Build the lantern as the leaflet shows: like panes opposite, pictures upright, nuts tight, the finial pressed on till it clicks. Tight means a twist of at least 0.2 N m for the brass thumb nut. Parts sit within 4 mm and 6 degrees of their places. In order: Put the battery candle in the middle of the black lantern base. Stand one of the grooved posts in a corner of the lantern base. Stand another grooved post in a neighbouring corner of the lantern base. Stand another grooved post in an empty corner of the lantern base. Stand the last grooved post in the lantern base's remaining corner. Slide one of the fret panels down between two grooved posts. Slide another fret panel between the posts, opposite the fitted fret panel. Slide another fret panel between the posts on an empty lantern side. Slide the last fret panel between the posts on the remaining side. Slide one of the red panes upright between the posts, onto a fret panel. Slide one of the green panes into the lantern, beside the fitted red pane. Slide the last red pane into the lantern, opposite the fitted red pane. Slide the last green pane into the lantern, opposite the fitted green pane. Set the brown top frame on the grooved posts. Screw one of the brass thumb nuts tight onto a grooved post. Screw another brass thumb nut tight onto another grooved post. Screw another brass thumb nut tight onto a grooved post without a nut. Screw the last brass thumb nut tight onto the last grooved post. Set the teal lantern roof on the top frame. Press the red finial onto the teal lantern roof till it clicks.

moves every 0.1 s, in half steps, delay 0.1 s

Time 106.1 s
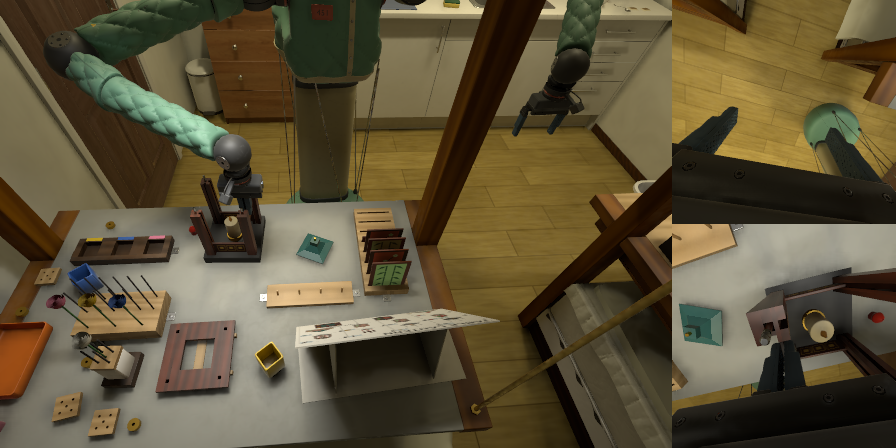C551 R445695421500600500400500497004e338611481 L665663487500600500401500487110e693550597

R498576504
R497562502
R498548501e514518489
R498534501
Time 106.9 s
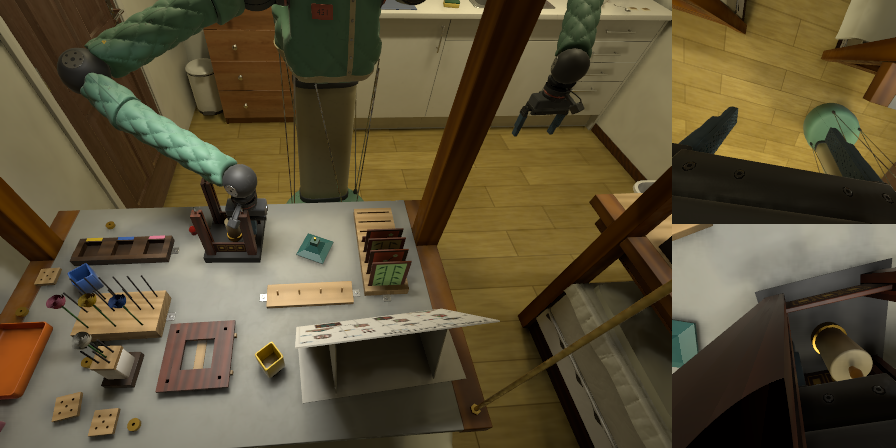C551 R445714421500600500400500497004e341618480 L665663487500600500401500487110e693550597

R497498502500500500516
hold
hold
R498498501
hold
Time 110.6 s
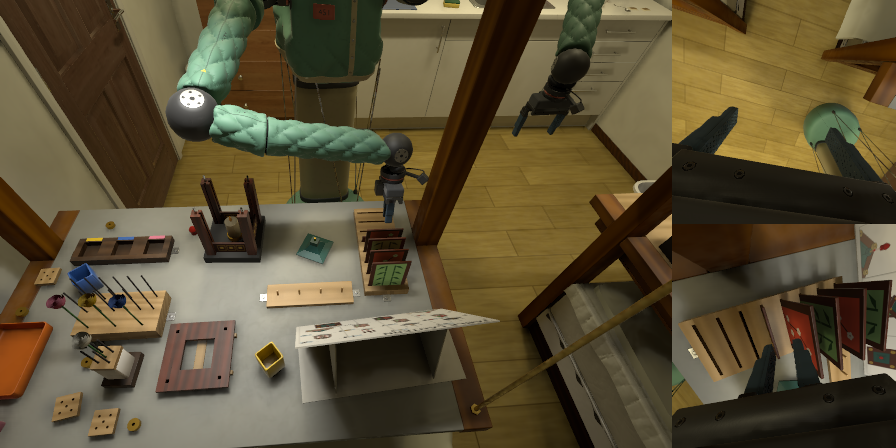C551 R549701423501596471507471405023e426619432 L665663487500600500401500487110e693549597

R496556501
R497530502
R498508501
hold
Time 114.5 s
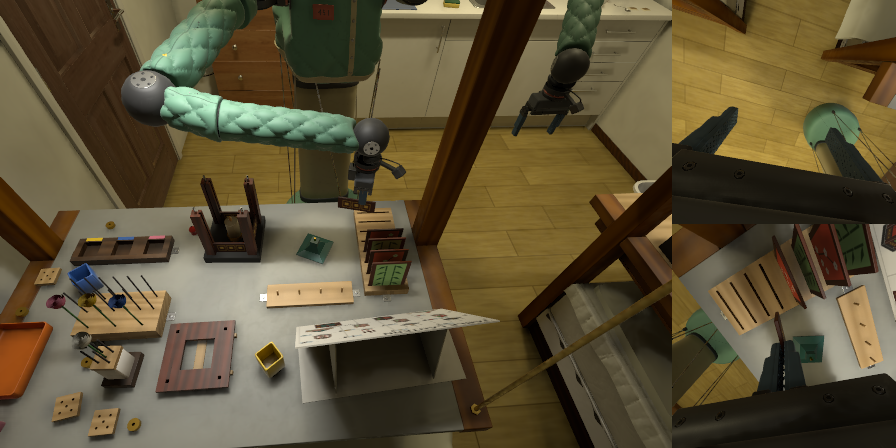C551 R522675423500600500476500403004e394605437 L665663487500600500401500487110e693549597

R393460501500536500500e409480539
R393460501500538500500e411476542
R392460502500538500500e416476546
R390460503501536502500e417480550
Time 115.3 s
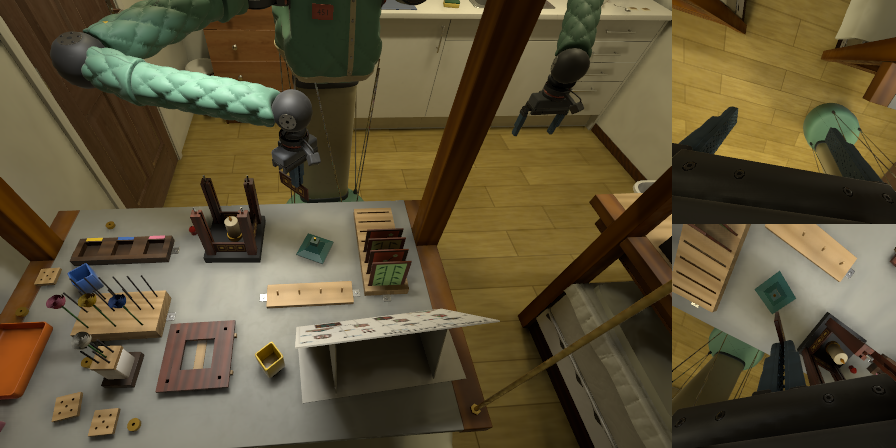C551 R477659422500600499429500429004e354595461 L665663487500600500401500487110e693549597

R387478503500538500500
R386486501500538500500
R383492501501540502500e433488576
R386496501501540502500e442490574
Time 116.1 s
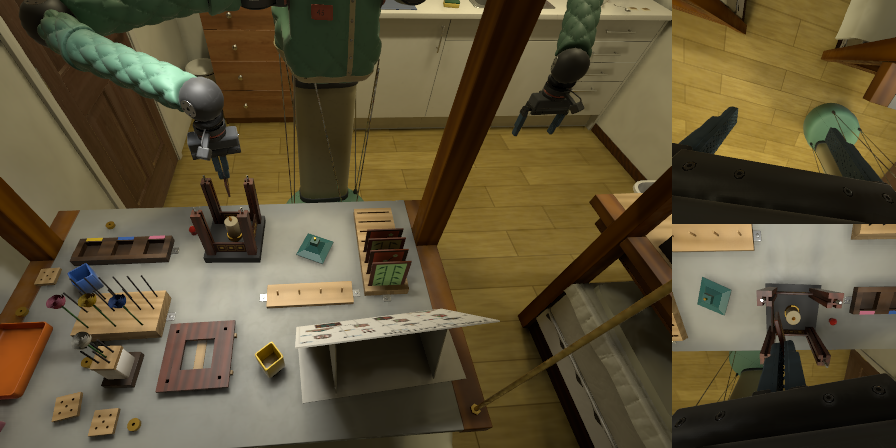C551 R430656421500600500402500479004e325592496 L665663487500600500401500487110e693550597

R410538502500530500500
R443546502500518500500
R470546501500510500500
R493528501
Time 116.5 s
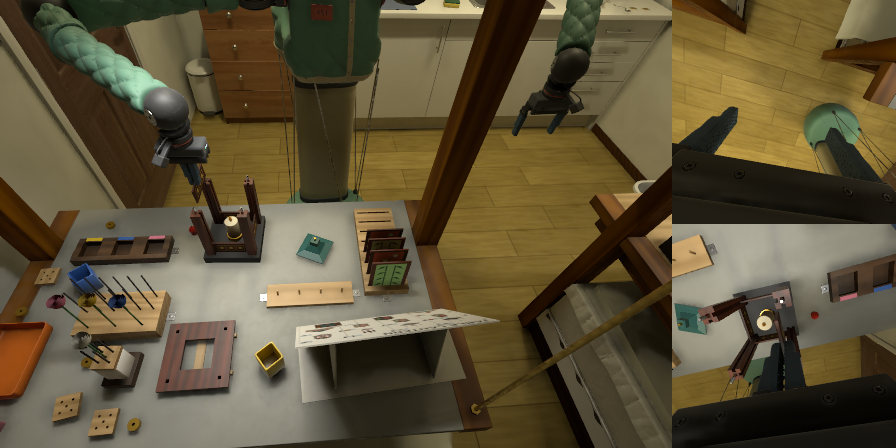C551 R415664421501600500400501497004e321593505 L665662487500600500401500487110e693550597

R498510501
R500498503
hold
hold
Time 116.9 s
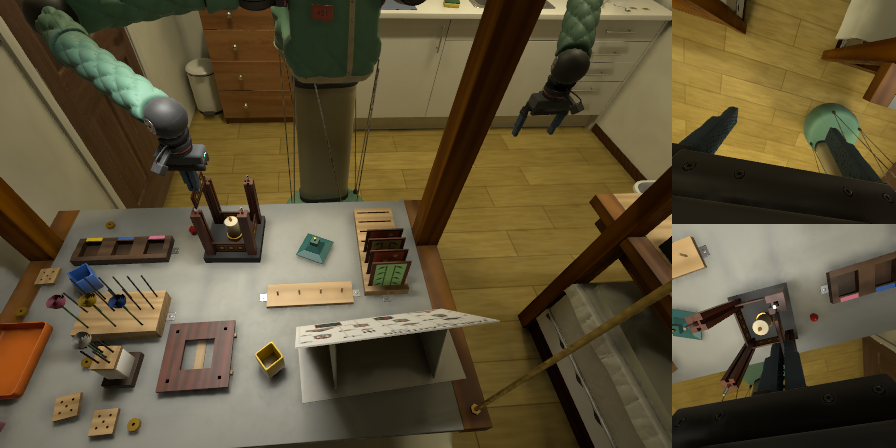C551 R414667421501600500400501498004e321593505 L665663487500600500401500487110e693550597

hold
R498502501
R498506501
R498506501
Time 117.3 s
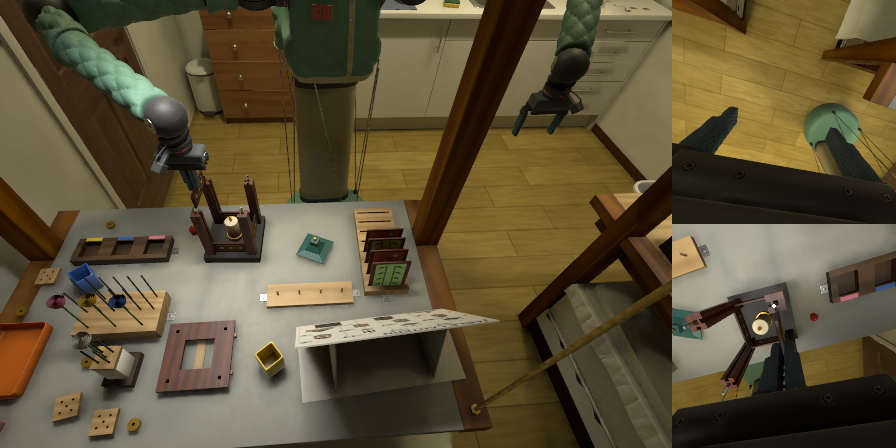C551 R414667421501600500400501498004e321594505 L665663487500600500401500487110e693550597

R498506501
R498508501
R498510501
R498510501498498501500
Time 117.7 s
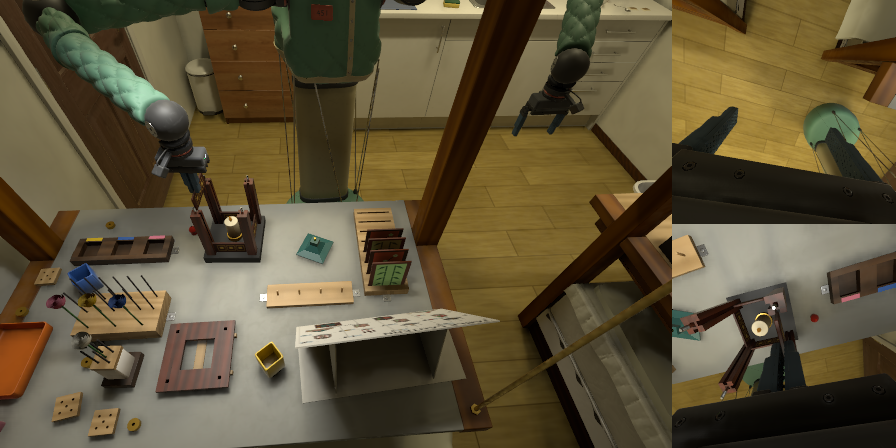C551 R414669421501600500400501498004e321594505 L665663487500600500401500487110e693550597

R498508501
R500504503500500500500
R500500503
hold
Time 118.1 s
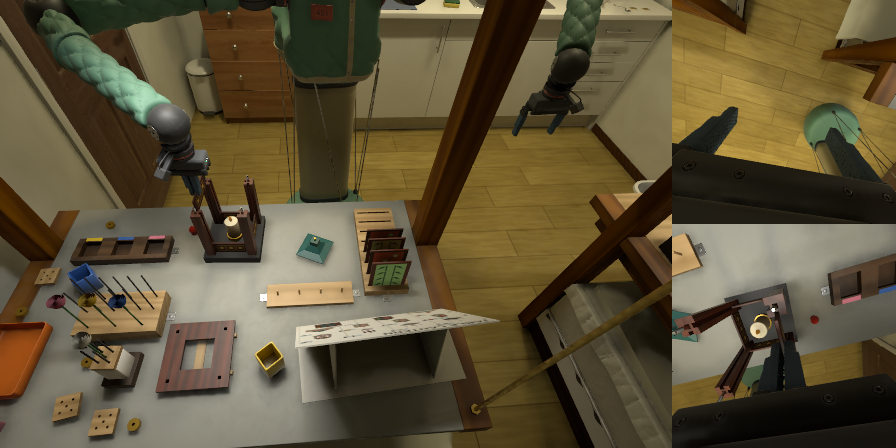C551 R414671421500600500400500497004e321595504 L665663487500600500401500487110e693550597

hold
R497518502e507498487
R497540502
R498562501
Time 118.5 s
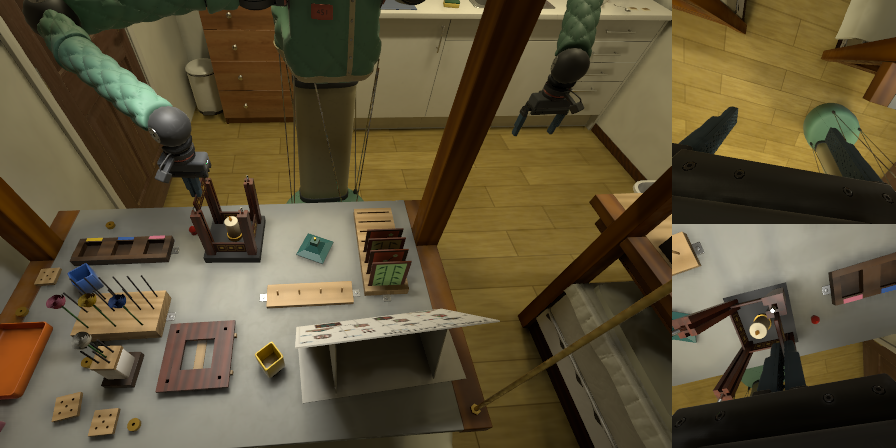C551 R414675421500600500400500497004e322594504 L665662487500600500401500487110e693550596

R498578501
R498588501
R497588502
R498588504
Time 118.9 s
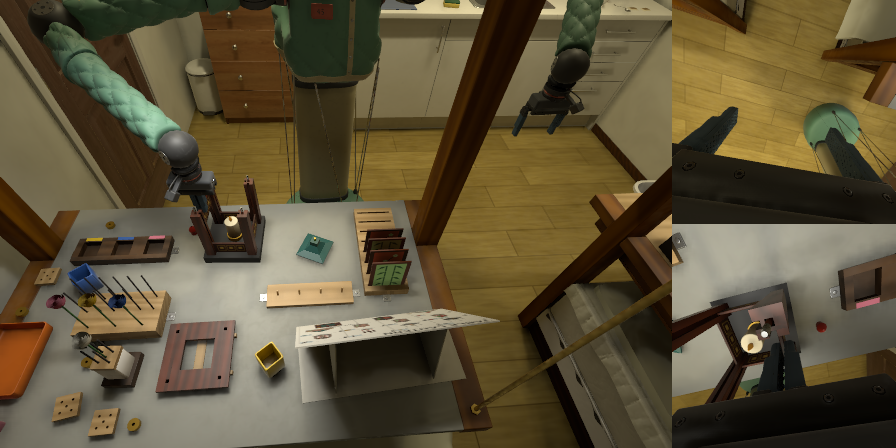C551 R414693421500600501400500497004e324600501 L665663487500600500401500487110e693550596

R500582503
R498572501e517522474
R500560503
R498544501
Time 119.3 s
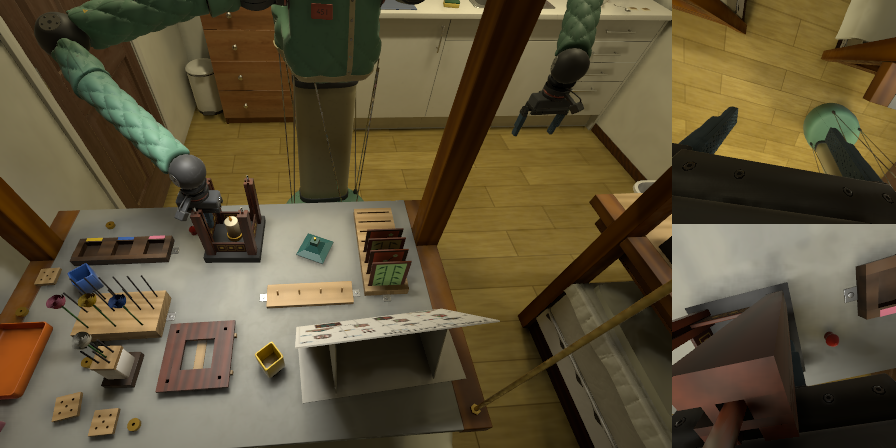C551 R414709421500600500400500497004e326605497 L665663487500600500401500487110e693550596

R498534504
R498516501
hold
hold
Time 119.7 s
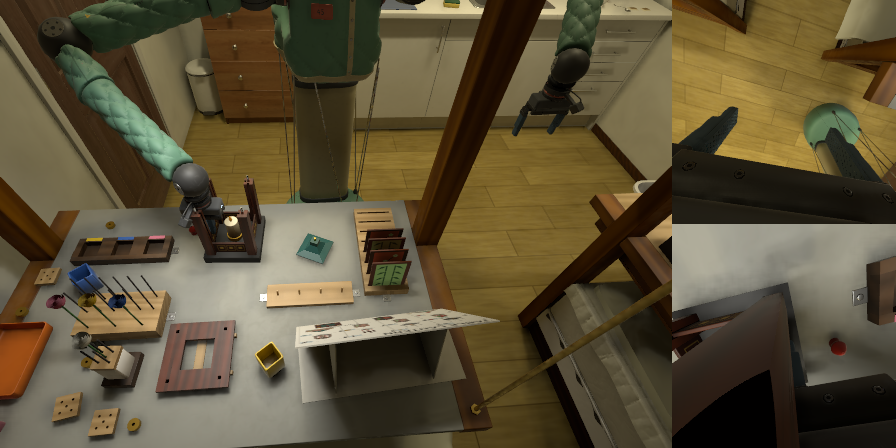C551 R414714421500600500400500497004e327607497 L665663487500600500401500487110e693550596

hold
R498500501500500500516
hold
hold
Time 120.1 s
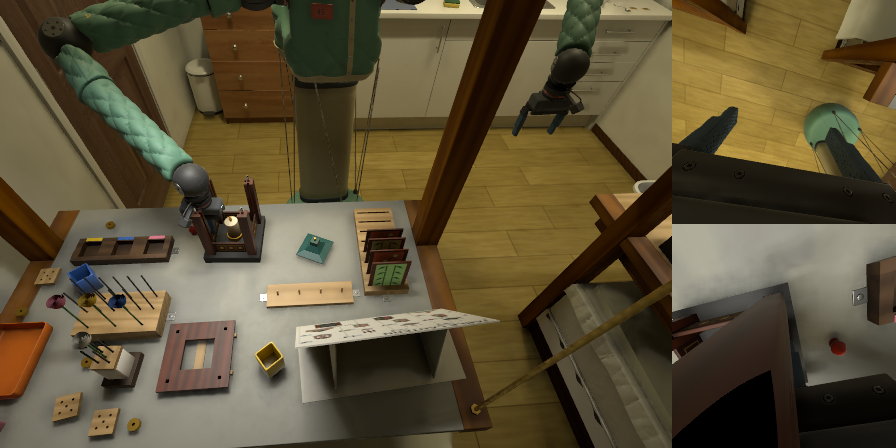C551 R414714421500600500400500497020e327607496 L665663487500600500401500487110e693550596

hold
hold
hold
R498472501500500500506
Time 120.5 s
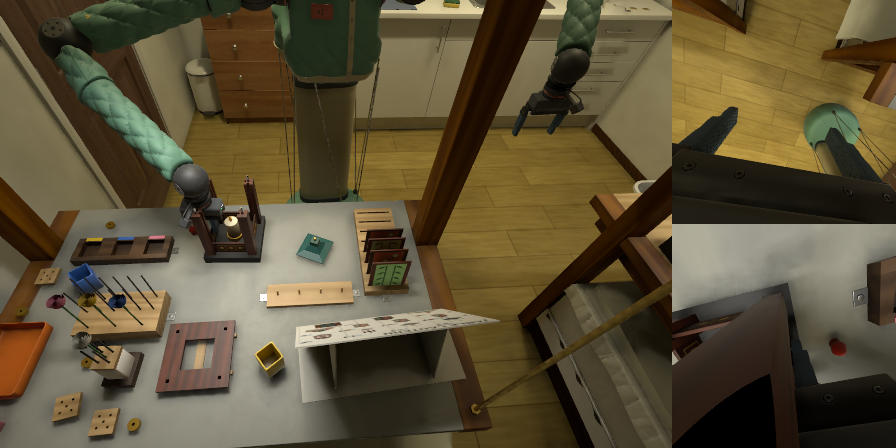C551 R414714421500600500400500497020e327607496 L665663487500600500401500487110e693550596

R498446501
R498416501
R500396503
R498382501e490462510
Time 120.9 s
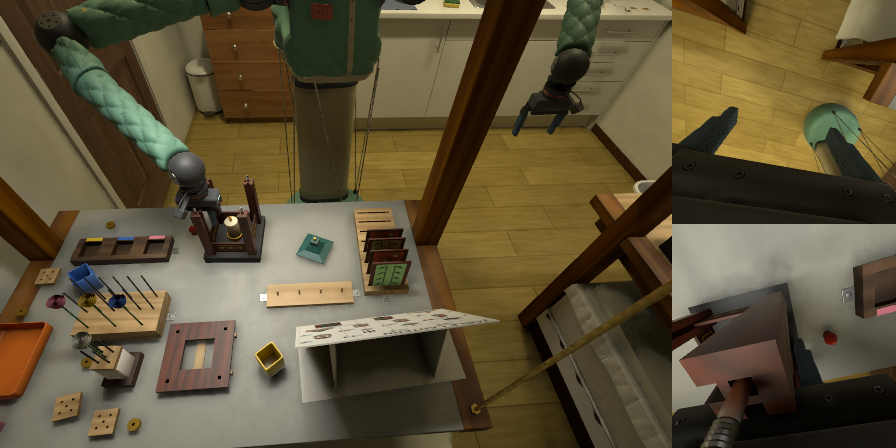C551 R414698421500600500400500497026e324602500 L665663487500600500401500487110e693550596

R500384503
R500384503
R506388501500498500500
R536408500500486500500
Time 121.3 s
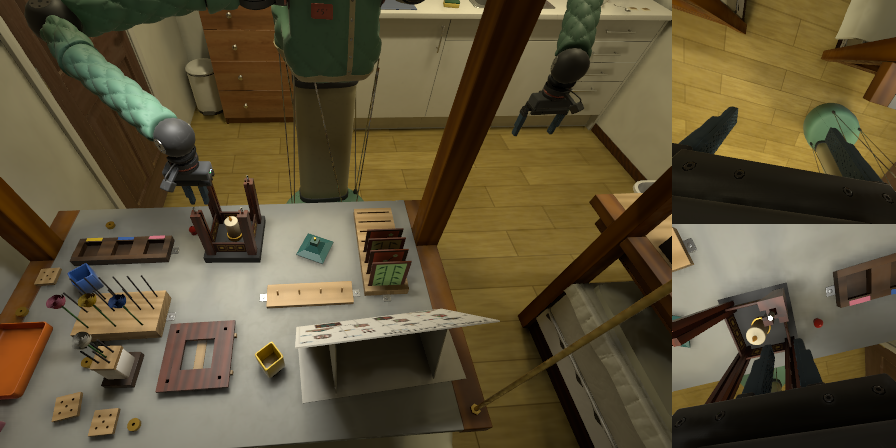C551 R415675421500600500400500497026e322595504 L665663487500600500401500487110e693550596

R572430497500474500500
R599458493500464500500e545500416
R608482491501462502500e553506407
R612492493501460502500e561512403
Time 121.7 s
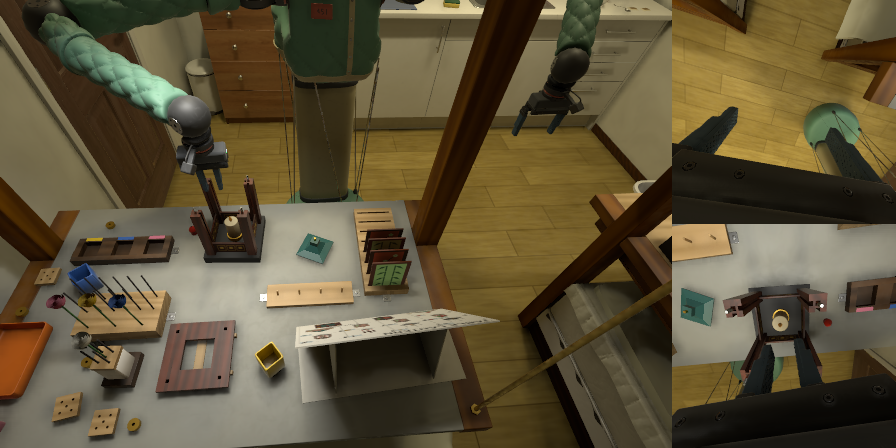C551 R433665419500600500403500474026e329594490 L665663487500600500401500487110e693550596

R614498496500460500500e567512404
R612500496500460500500e569510407
R612500496500460497500
R609508495500460497500
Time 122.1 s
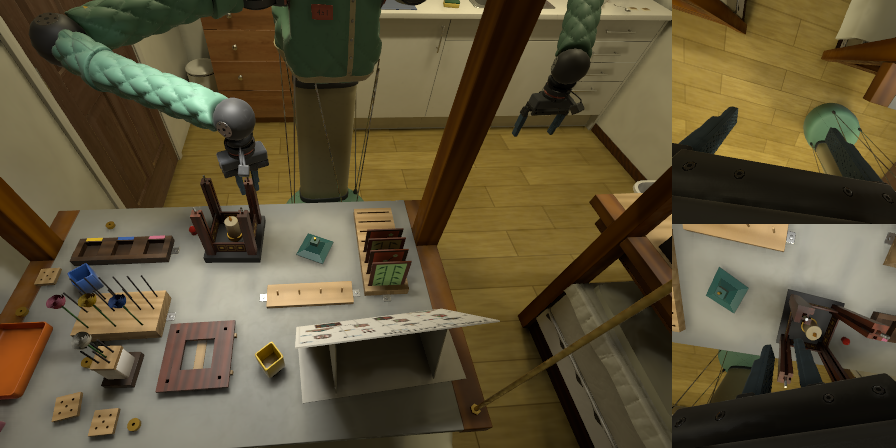C551 R457665418500600500415500447026e343596472 L665663487500600500401500487110e693550597

R610516494499460498500
R612520493500460500500
R610524494500462500500e597518420
R607528494499462498500e596518429
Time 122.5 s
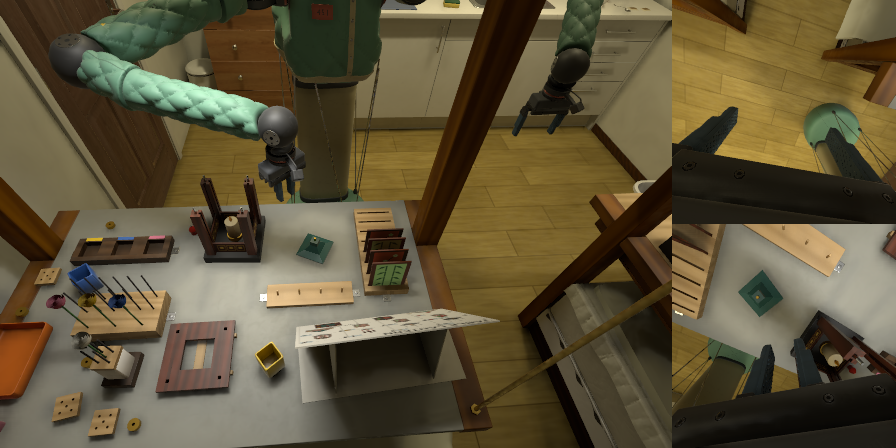C551 R481669417499600501434500425026e361601455 L665663487500600500401500487110e693550597

R607528494499460498500e602520432
R607528497499460498500e601520438
R609526495499462498500
R607526494500462500500
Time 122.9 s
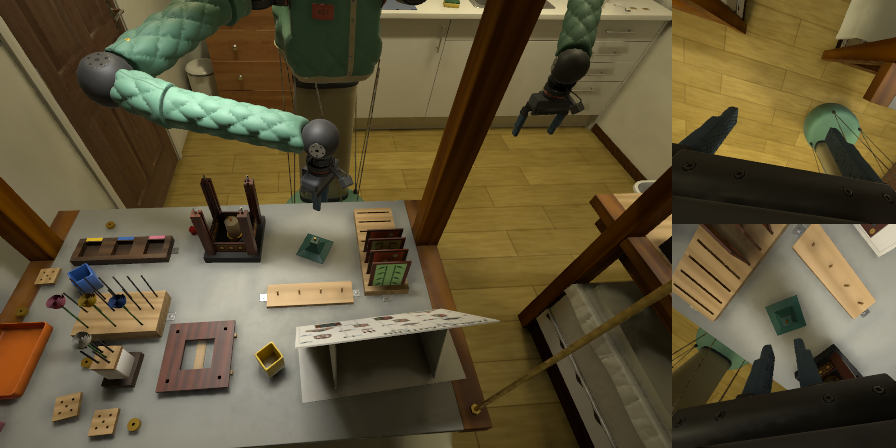C551 R504676415500600500457500409026e382604443 L665663487500600500401500487110e693549597

R607528494500462500500
R607526494499462498500
R606526495499462498500
R603528495499462498500
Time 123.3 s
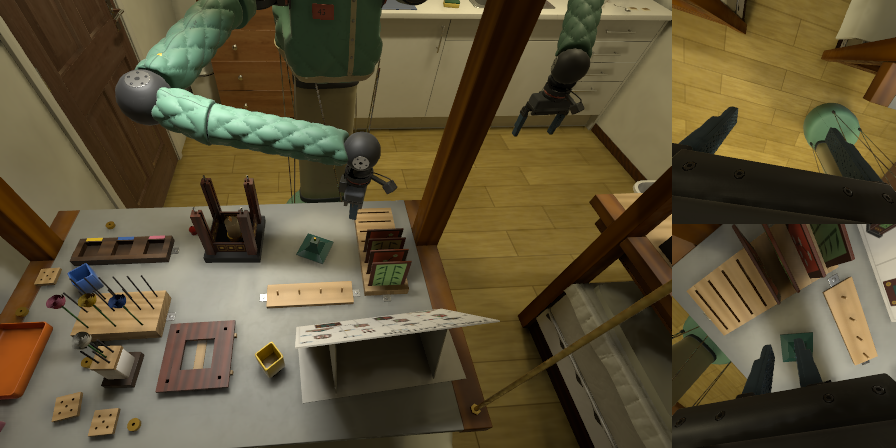C551 R527682414499600500484500401026e404608434 L665663487500600500401500487110e693549597

R600530494499464498500
R576530496499472498500
R550526499499480498500
R522514498
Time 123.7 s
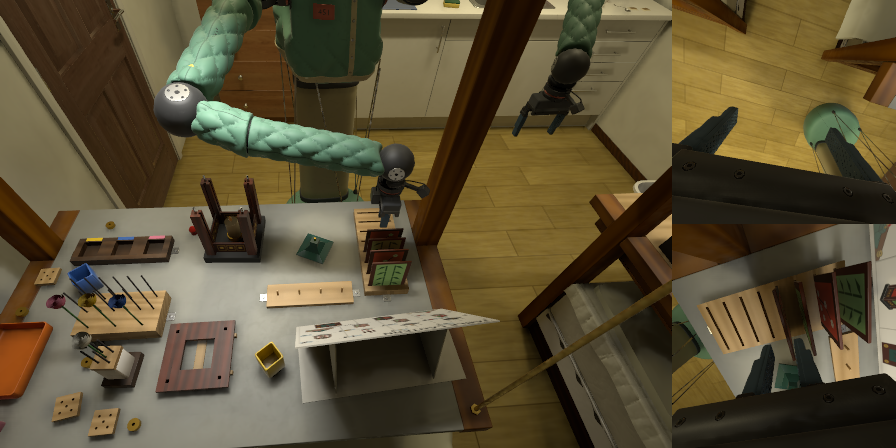C551 R545689413500600500506500400026e421612431 L665663487500600500401500487110e693549597

hold
hold
R497496502
hold
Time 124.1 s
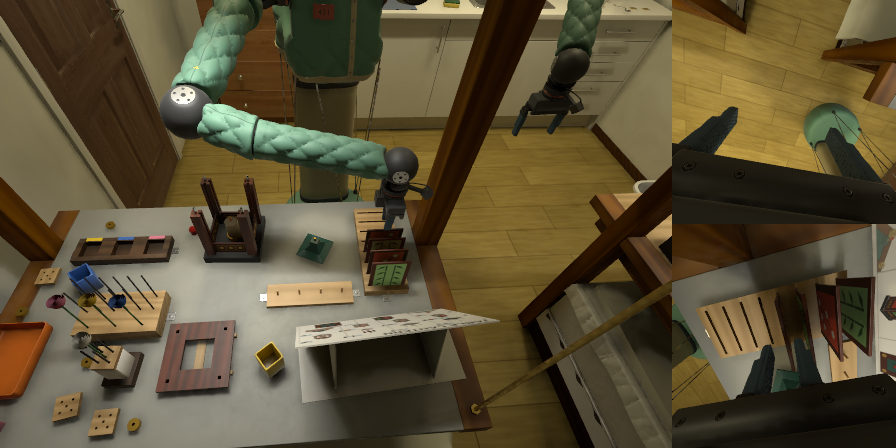C551 R546690413500600500507500400026e422613431 L665663487500600500401500487110e693549597

hold
R498518501500498500500
R497538502e518518501
R497546502
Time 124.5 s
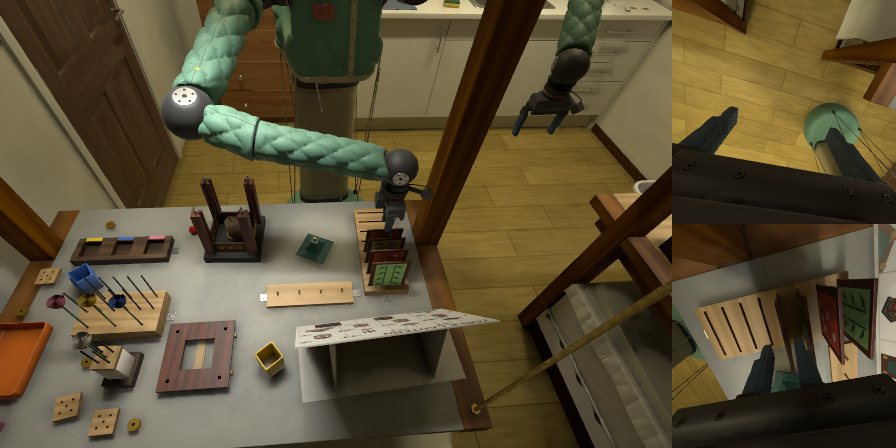C551 R546694413500600500508500400026e422614431 L665663487500600500401500487110e693549597

R498540501
R498526504
hold
hold
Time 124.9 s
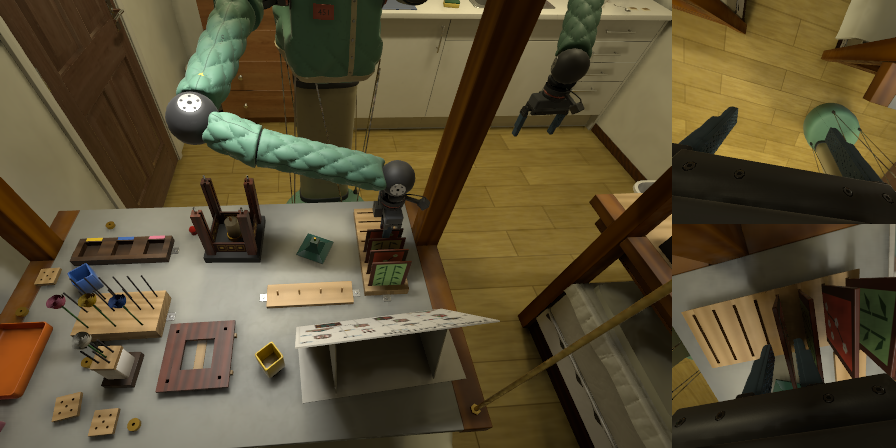C551 R546700413500600500508500400026e423617432 L665663487500600500401500487110e693549597

hold
hold
R498496501
hold
R498496501
hold
hold
R497496502500500500474
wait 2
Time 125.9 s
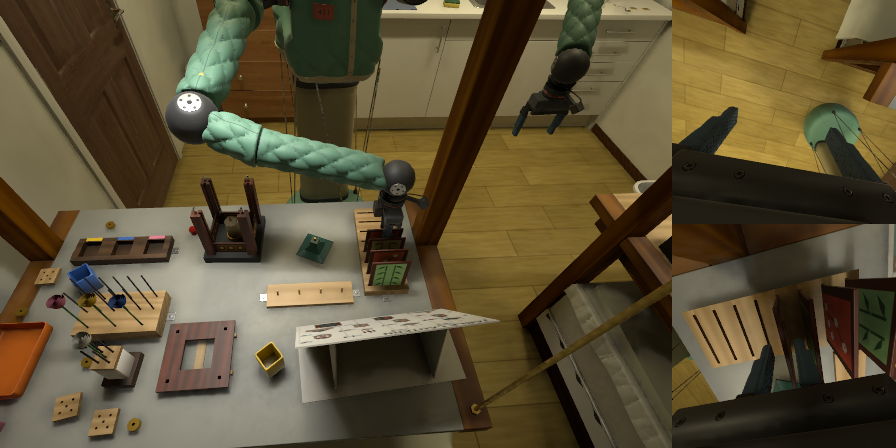C551 R546699413500600500508500400026e423617432 L665663487500600500401500487110e693549597

hold
hold
hold
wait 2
R498476501
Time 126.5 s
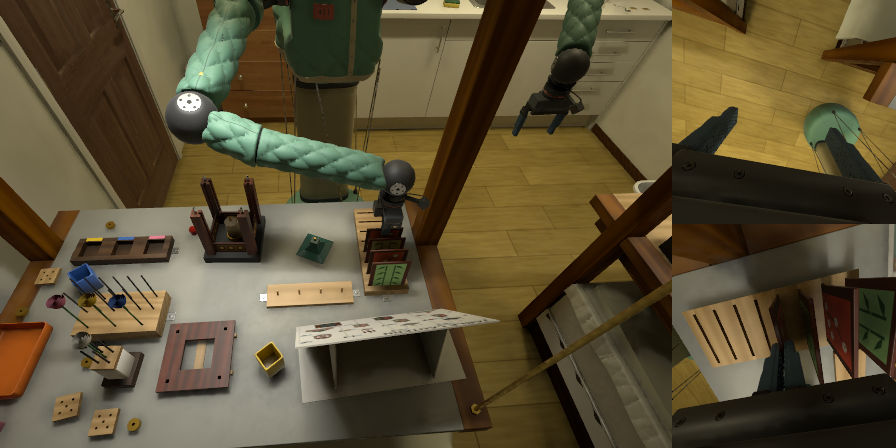C551 R546699413500600500508500400004e423617432 L665663487500600500401500487110e693549597

R498452501
R498422501
R492406503
R468398502
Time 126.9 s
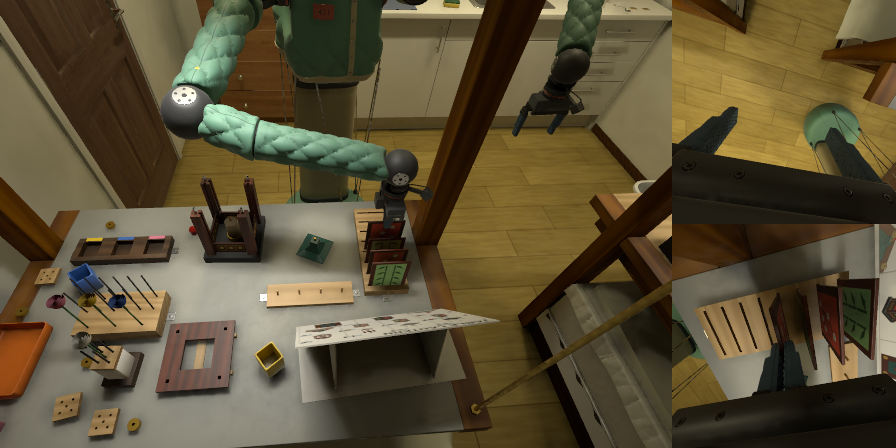C551 R546685413500600500508500400004e421610430 L665663487500600500401500487110e693549597

R443406502
R419416501500502500500
R408428499
R402440499
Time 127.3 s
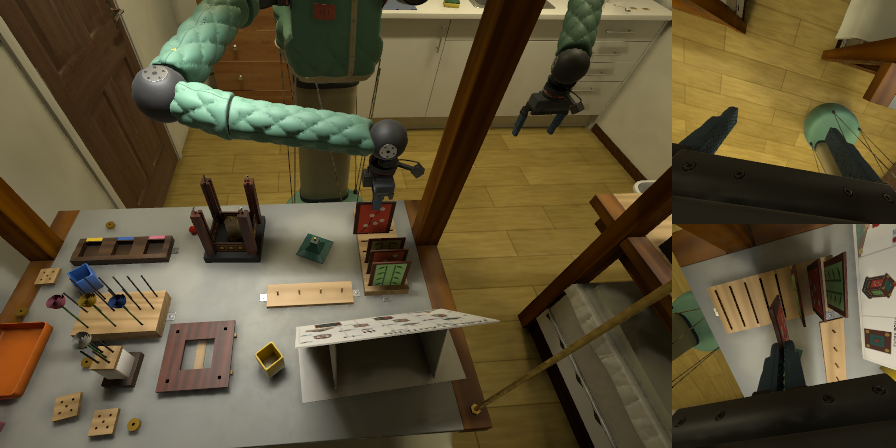C551 R531668413500600499507499400004e406601433 L665663487500600500401500487110e693549597

R398442500501502502500e422464524
R398442500
R400444500
R400444500
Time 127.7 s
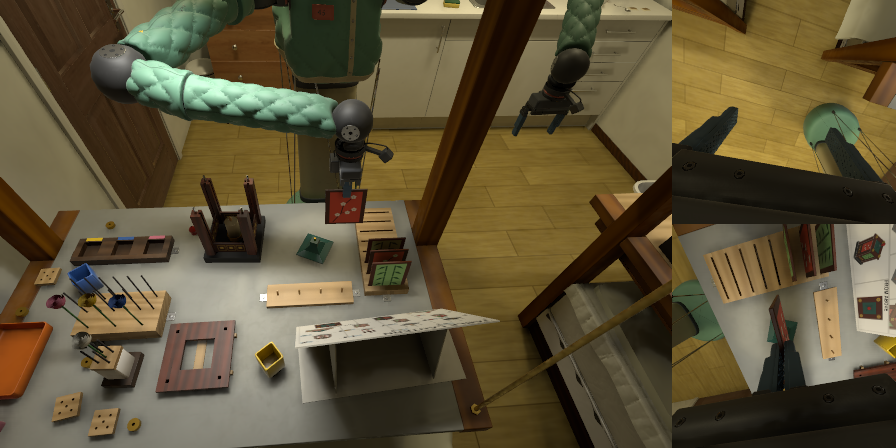C551 R510657412500600500506500400004e386593439 L665663487500600500401500487110e693549597

R398442500500502500500
R398444500
R396442501
R396446501e430472548
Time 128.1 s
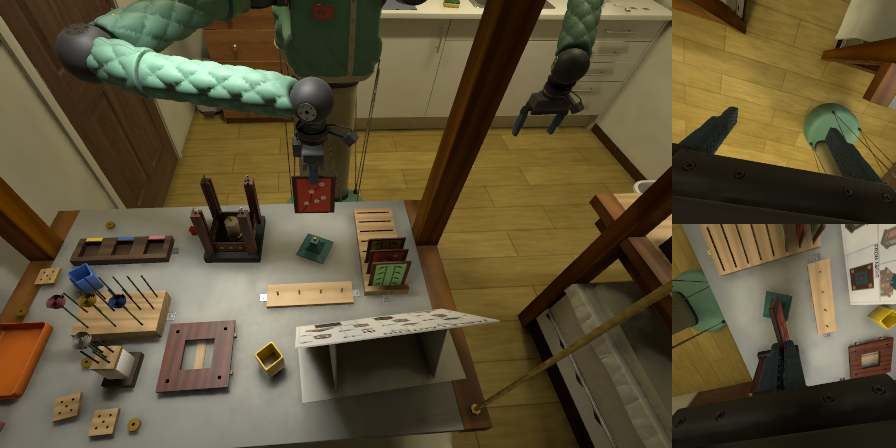C551 R489645411500600499505499400004e368588450 L665663487500600500401500487110e693549597

R398448500501502502500
R393456498
R392470502
R388482500500502500500
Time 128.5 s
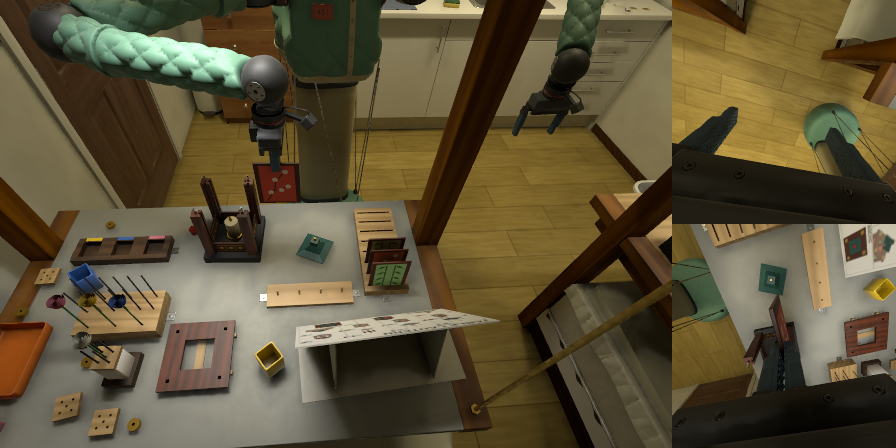C551 R467637411500600500504500400004e351584463 L665663487500600500401500487110e693549597

R385490500e432500569
R383498501e439498568
R390506500e446504564
R395522499500502500500e453512560
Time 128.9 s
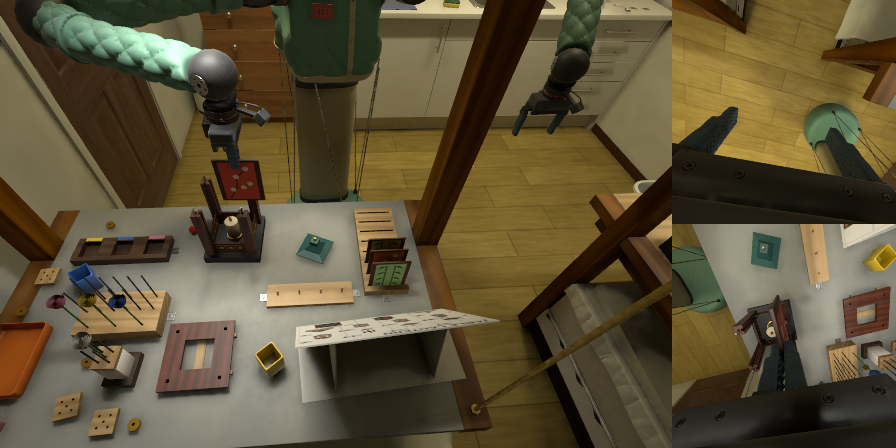C551 R443636410500600500504500400004e337584479 L665663487500600500401500487110e693549596

R412536498e465514549
R442548500e481514528
R473544501e495514509
R491528502
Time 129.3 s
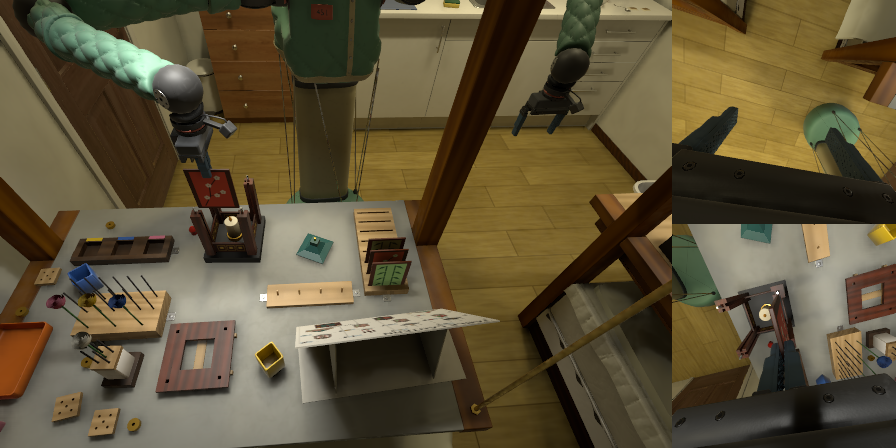C551 R430645409500600500503500400004e331587487 L665662487500600500401500487110e693550597

R497508502
hold
hold
hold
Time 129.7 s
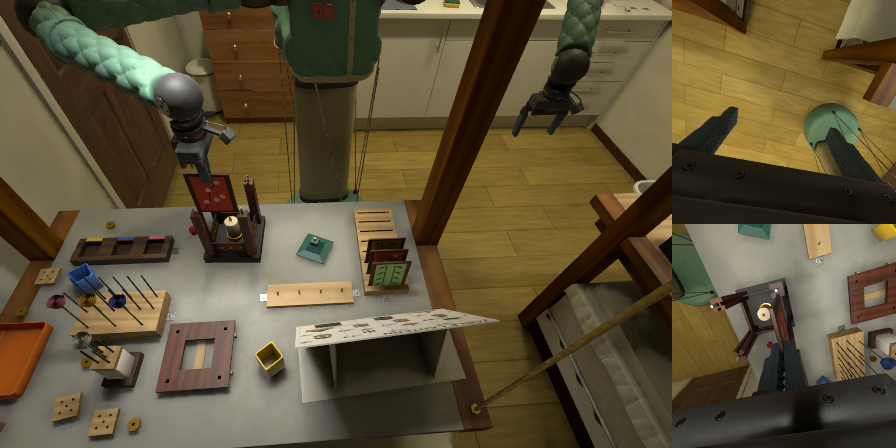C551 R430647409500600500503500400004e330587488 L665663487500600500401500487110e693550596

R498498501
R498500501
R500500500
R498500501
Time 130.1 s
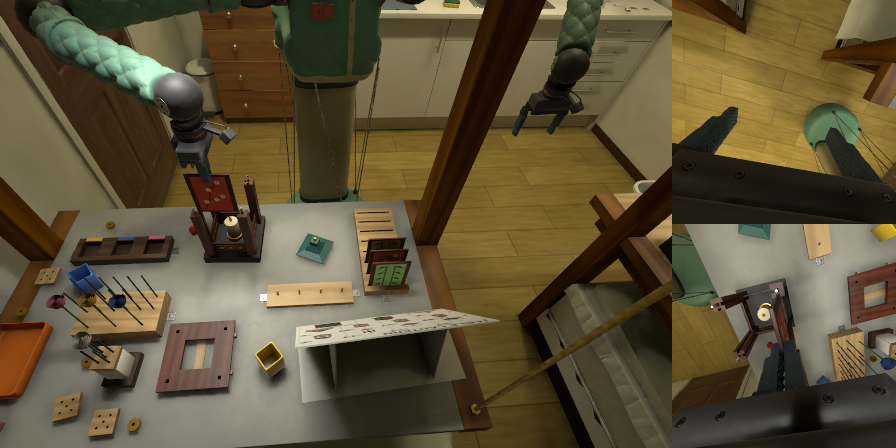C551 R430647409500600500503500400004e330587487 L665663487500600500401500487110e693550596

hold
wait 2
R497502502
R497506502
R497510502
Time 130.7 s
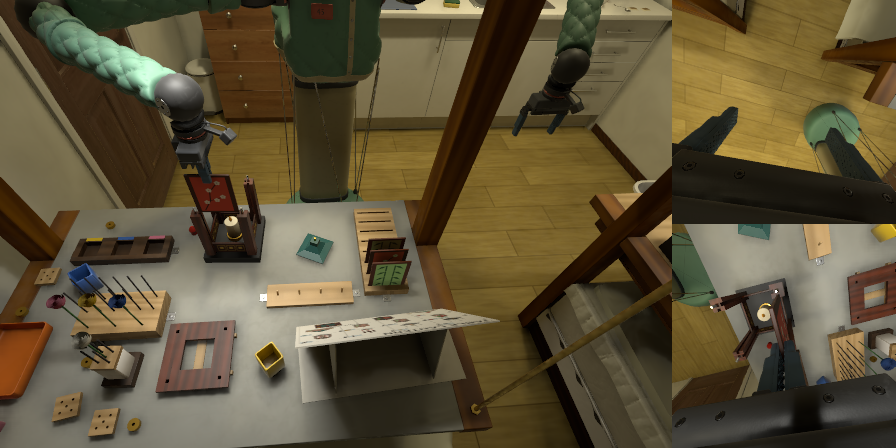C551 R430648409500600500503500400004e330588487 L665663487500600500401500487110e693550596

R497510502
R497510502
R498508501
R498504501
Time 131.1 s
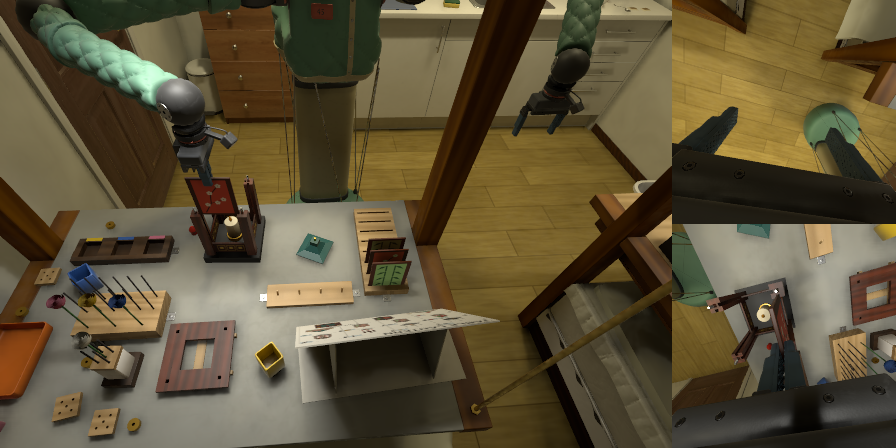C551 R430650409500600500503500400004e330588487 L665663487500600500401500487110e693550596

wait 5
R497498502
hold
hold
hold
R498516504
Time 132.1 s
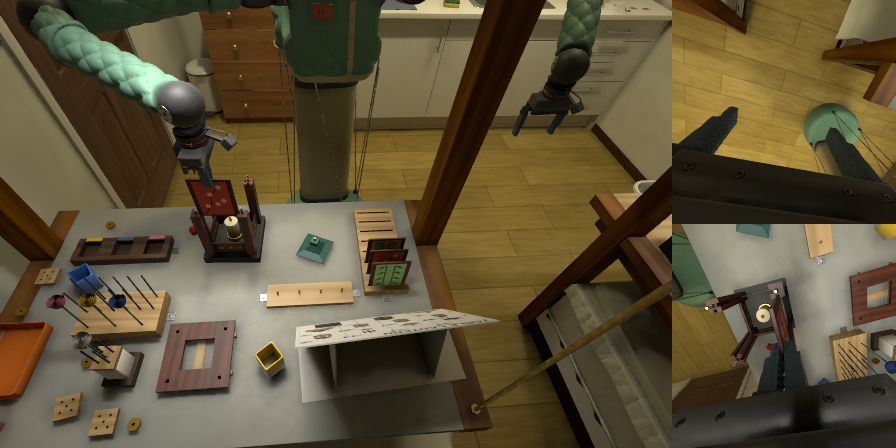C551 R430651409500600500503500400004e330588487 L665663487500600500401500487110e693550596

R498538504
R497562502
R497576502
R497586502
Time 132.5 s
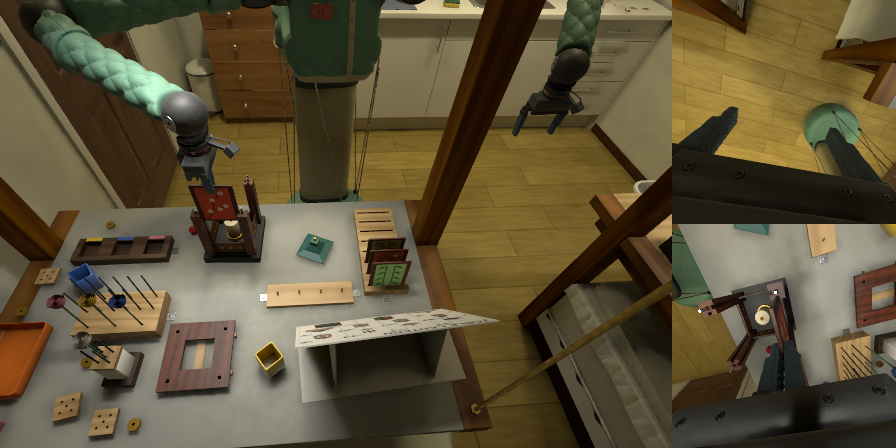C551 R430661409500600500503500400004e331593487 L665663487500600500401500487110e693550596

R497584502e512526486
R497572502e513520484
R498558501e512520486
R500542503e512516486
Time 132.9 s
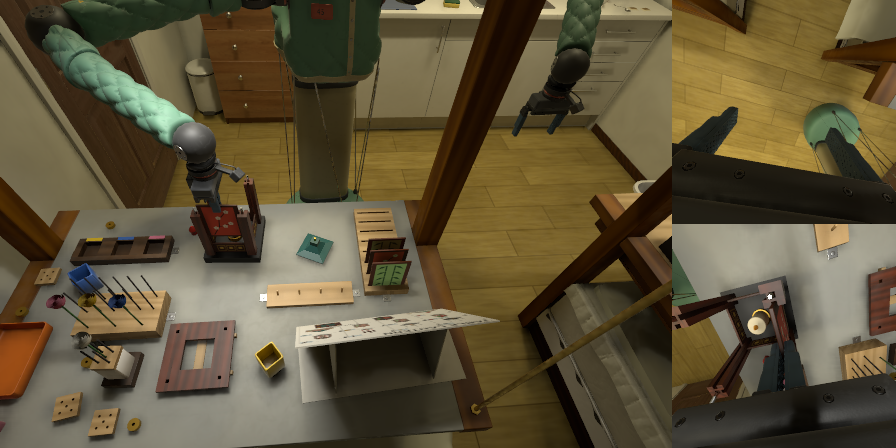C551 R430678410500600500503500400004e332597486 L665663487500600500401500487110e693549596

R498532501
R498516501
hold
hold
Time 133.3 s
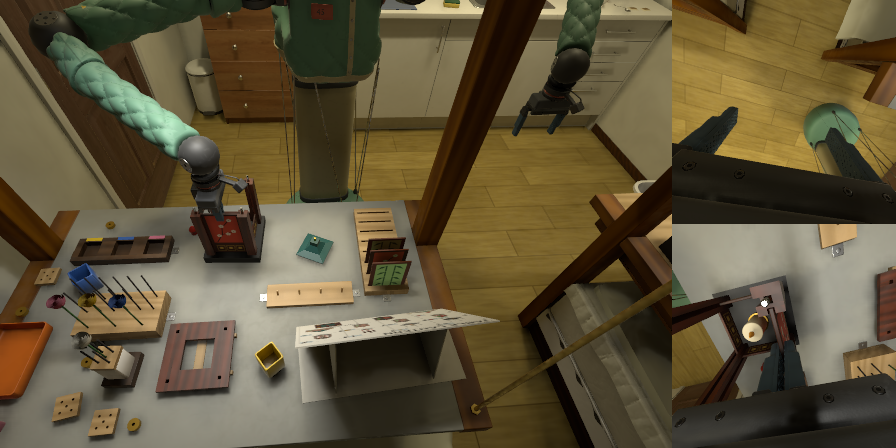C551 R430683409500600500503500400004e333598485 L665663487500600500401500487110e693550596

hold
R497500502500500500516
hold
hold
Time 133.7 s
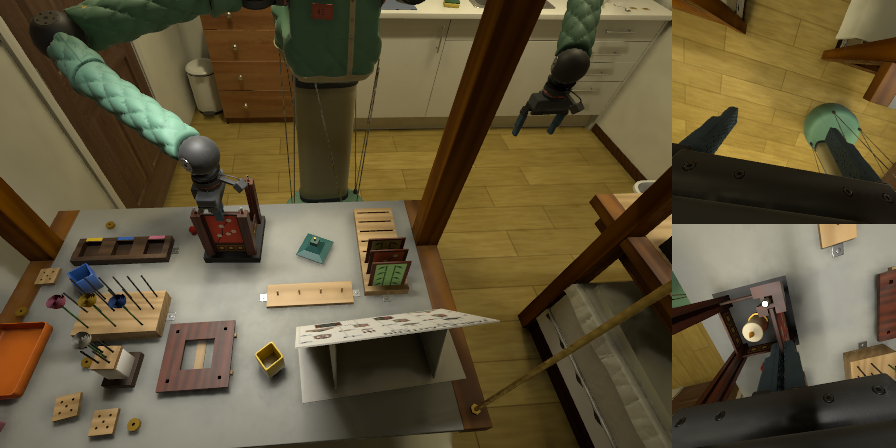C551 R430683409500600500503500400020e333598485 L665663487500600500401500487110e693550596

hold
hold
hold
R497476502500500500506
R500452503
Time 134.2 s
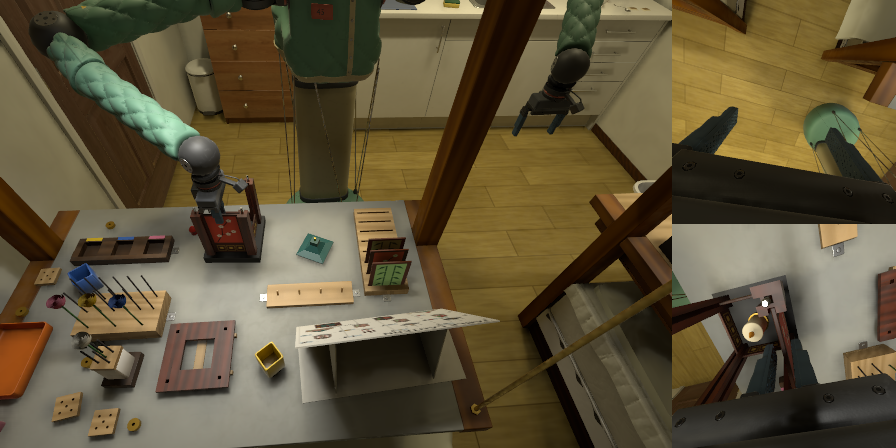C551 R430683410500600500503500400026e333598485 L665663487500600500401500487110e693550597

R508424501
R523414500
R556426496e528482458
R586458496e548488431
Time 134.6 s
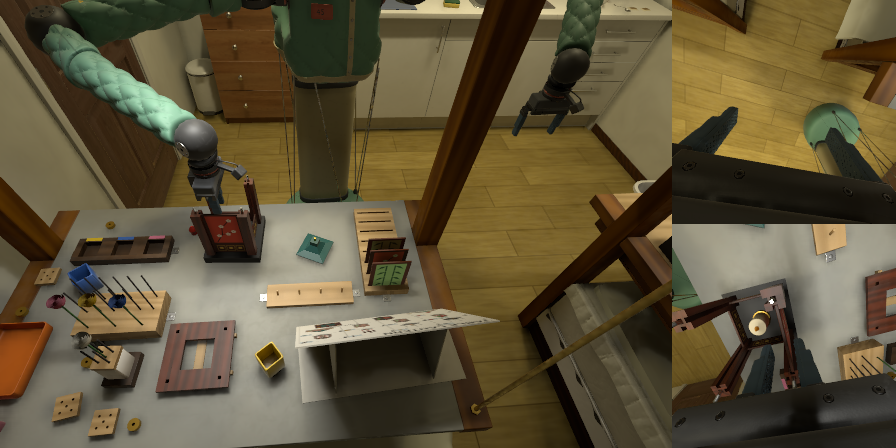C551 R434668409500600500503500400026e334594482 L665663487500600500401500487110e693550596

R602480493
R605494494500498500500
R605502494
R603512498
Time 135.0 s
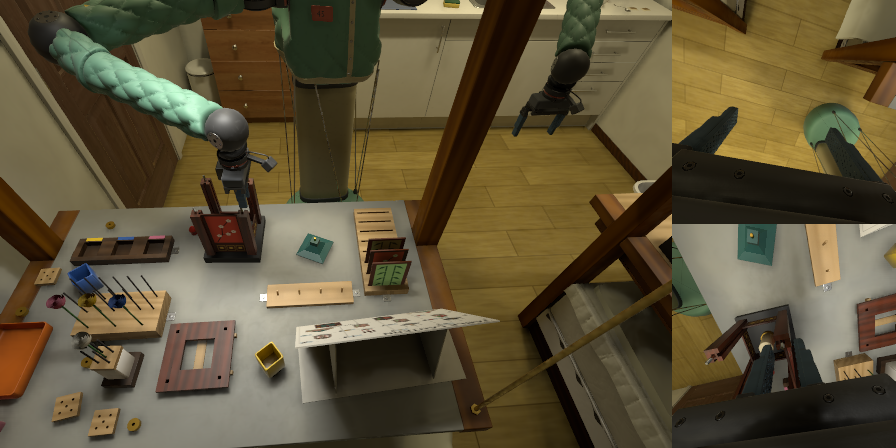C551 R455665408500600500504500400026e347595467 L665663487500600500401500487110e693550597

R603516498
R600518497500498500500e582514430
R603522495
R600524494
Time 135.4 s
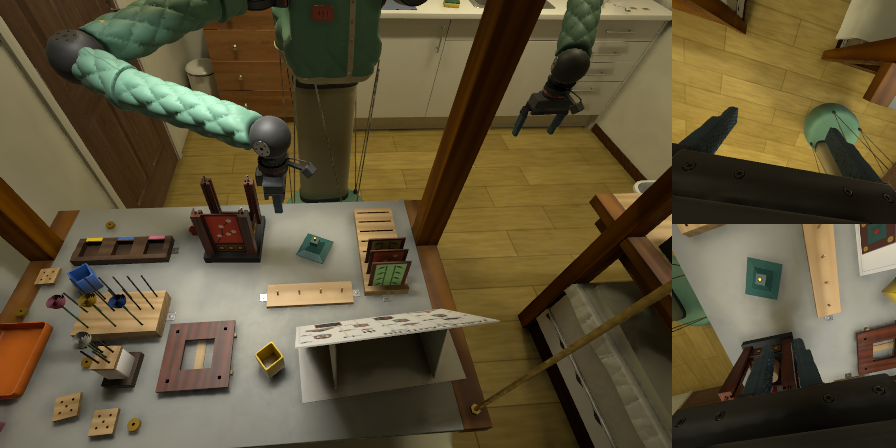C551 R477669407499600500505500400026e364598453 L665662487500600500401500487110e693549597

R600528494
R603526495499498498500
R602524496
R602524496e600520452
